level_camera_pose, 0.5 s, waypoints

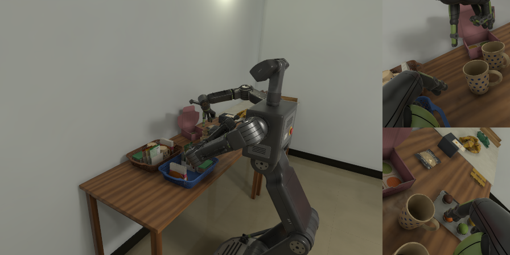R 127 616 1695, 1 100 0, 47 0 88, 96, tips 15 -12 123, 23 104 125, 6 107 125, -10 40 73, -22 39 71. L 182 639 1463, 12 92 38, 73 18 -66, 96, tips 15 9 124, 24 -103 125, 7 -103 125, -9 -40 66, -21 -39 59. Base. Camera 830, 1 36 93, 100 -2 0
R532654674501600500547500588096t500500500i500500500m500500500r500500500l500500500 L546660616512592538573518434096t500500500i500500500m500500500r500500500l500500500 B500500500

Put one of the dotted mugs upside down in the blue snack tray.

R531660672501600500547500588096i501502499r500499495l500500490 Lr500500499
